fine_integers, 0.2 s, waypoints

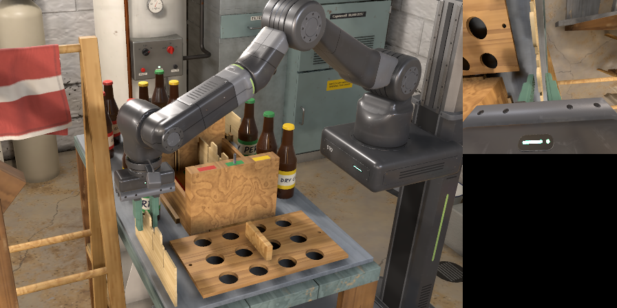R 769 142 95, 0 0 -100, 100 0 0, 19. Base. Camera 1050 1099 741, -39 -81 -44, -90 43 3
76934,14151,9502,-22240,-22171,18,1949,0,0,0

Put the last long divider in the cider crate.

76931,14153,9497,-22239,-22171,18,49,2,2,3
